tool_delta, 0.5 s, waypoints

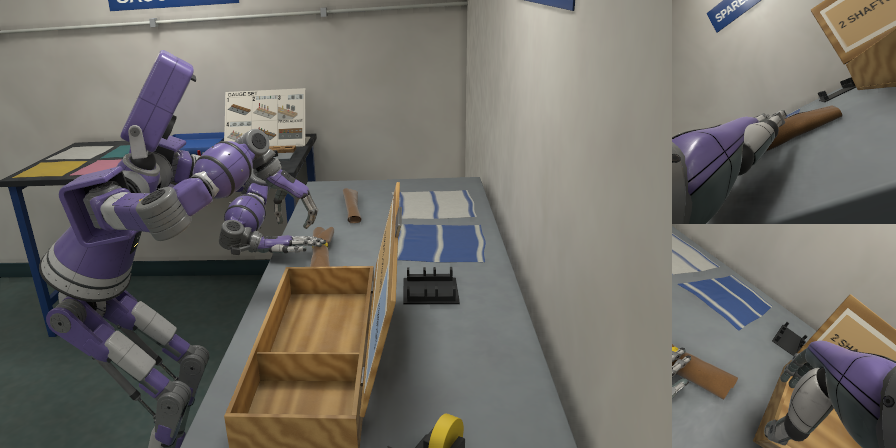R -145 568 1487, -9 100 1, 99 9 -12, 56, tips 15 11 124, 21 82 125, 4 82 125, -12 82 122. L -164 791 1669, 53 84 -12, -85 52 -10, 30, tips 55 -104 74, 27 -143 97, 4 -154 102, -18 -146 96. Base. Camera 1628, -2 37 93, 100 6 0

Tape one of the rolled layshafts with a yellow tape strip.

R500500500500500500501t500500500i500500500m500501500r500500500 L499522492499500499501t500500500i500500500m501499500r499507508 B500500500
